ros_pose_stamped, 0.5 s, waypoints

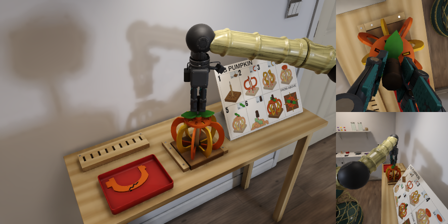R 778 -44 224, 0 0 -100, -79 61 0, 26. Camera 195 457 730, 69 -44 -58, -56 -83 -3
pose: {position: {x: 0.7784, y: -0.0441, z: 0.2245}, orientation: {x: 0.441, y: -0.897, z: 0.000, w: 0.002}}
gripper: {position: 0.0260}

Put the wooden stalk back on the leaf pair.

pose: {position: {x: 0.7781, y: -0.0446, z: 0.2076}, orientation: {x: 0.441, y: -0.898, z: 0.000, w: 0.002}}
gripper: {position: 0.0000}
